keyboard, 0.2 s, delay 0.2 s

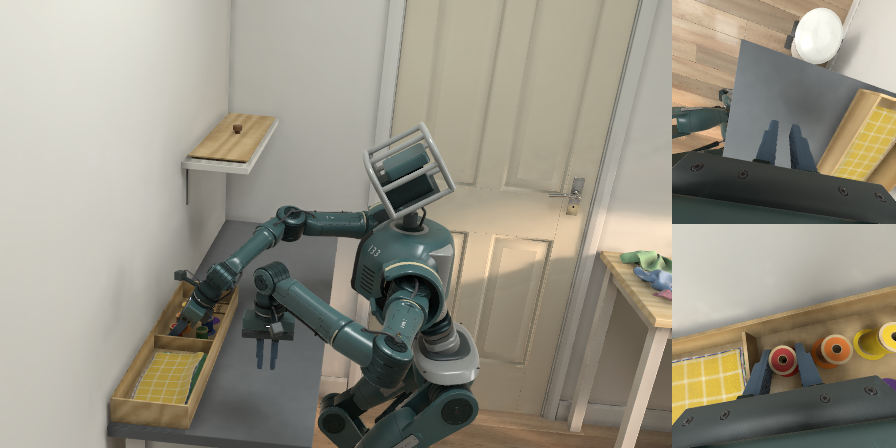R -345 937 1535, -57 82 3, 6 0 100, 31. L -83 838 1268, 0 100 -1, -100 0 -3, 17. Base. Camera 1752, 3 36 93, 100 -9 0

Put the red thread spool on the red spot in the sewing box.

R> z11
